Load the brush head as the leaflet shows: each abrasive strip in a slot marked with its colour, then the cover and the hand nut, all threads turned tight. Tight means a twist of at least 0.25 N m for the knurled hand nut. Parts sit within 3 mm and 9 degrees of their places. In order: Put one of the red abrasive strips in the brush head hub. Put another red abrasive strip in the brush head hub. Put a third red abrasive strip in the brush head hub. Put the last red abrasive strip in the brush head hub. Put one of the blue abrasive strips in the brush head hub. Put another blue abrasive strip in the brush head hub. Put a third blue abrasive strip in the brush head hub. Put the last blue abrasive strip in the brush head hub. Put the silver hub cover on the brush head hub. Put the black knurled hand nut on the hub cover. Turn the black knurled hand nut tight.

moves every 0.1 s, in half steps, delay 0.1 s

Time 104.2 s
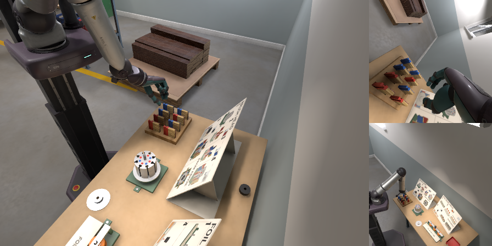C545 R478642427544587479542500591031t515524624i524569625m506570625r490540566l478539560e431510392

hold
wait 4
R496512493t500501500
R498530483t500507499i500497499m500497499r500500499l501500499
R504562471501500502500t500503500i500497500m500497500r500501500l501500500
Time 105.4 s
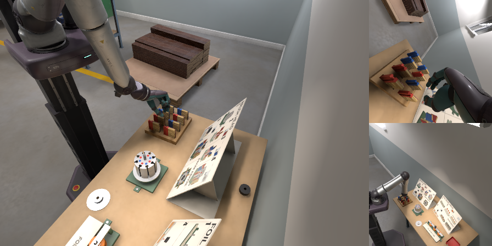C545 R481659420543588480542500591022t515529624i524566625m506566625r490540566l479539559e437527385

R523568482i500501500
R513538491
hold
hold
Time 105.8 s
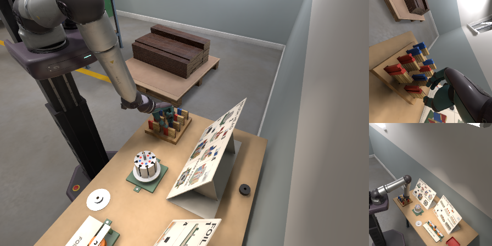C545 R485668418543588480542500591024t515528625i524566625m506567626r490540566l478539560e440536383

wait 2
R501506497
R505516496
R510530493
R514538493t500506500i500497501m500494500
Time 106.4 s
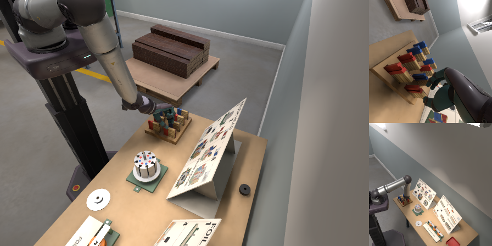C545 R485670417543588480542500591025t515527625i524567625m506567626r490540566l478539560e441539383

R516536492
R513530494i500496500m500494499
R507518496t500506500i500493500m500494500
Rt500505500i500493500m500495500
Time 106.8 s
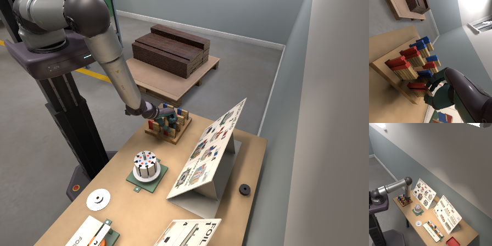C545 R488676416543588480542500591014t515533625i524563626m506561625r490540566l478539560e442544383

R499502498500500500500t500505500m500495500
Rt500500499i500493499m500500499
Rt501508497i500496498m500497498r500500499l501500499
Rt502516494i499493497m499493497r500500497l501500497
